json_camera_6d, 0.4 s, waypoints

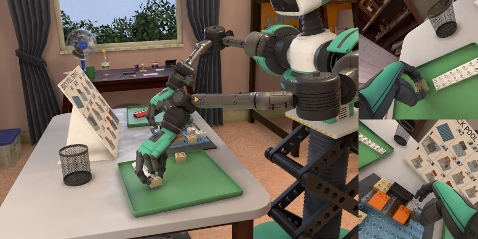R -67 16 1269, 4 96 29, -94 13 -30, 33, tips 15 23 124, 24 71 125, 6 70 125, -10 43 56, -22 42 51. L -72 156 913, 5 95 30, 84 -20 51, 25, tips 15 -25 124, 23 -66 125, 6 -65 125, -10 -42 56, -22 -41 51. Base. Camera 459, -4 -95 -30
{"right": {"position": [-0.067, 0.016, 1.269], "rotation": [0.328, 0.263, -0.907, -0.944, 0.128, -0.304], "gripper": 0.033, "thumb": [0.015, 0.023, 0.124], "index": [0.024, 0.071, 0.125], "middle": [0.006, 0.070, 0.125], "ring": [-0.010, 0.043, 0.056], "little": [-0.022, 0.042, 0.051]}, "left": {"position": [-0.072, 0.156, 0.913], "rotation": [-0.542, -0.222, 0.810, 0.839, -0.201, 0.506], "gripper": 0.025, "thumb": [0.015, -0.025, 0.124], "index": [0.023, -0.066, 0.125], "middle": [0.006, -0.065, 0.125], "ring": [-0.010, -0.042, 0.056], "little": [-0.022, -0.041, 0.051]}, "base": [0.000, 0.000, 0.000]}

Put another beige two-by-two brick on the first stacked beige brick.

{"right": {"position": [-0.168, -0.059, 1.196], "rotation": [0.153, 0.297, -0.942, -0.987, 0.093, -0.131], "gripper": 0.044, "thumb": [0.015, 0.017, 0.124], "index": [0.024, 0.076, 0.125], "middle": [0.006, 0.076, 0.125], "ring": [-0.010, 0.040, 0.063], "little": [-0.021, 0.039, 0.058]}, "left": {"position": [-0.052, 0.072, 1.042], "rotation": [-0.416, -0.253, 0.873, 0.908, -0.169, 0.384], "gripper": 0.010, "thumb": [0.019, -0.063, 0.107], "index": [0.021, -0.045, 0.117], "middle": [0.005, -0.045, 0.116], "ring": [-0.010, -0.042, 0.056], "little": [-0.021, -0.041, 0.051]}, "base": [0.000, 0.000, 0.000]}
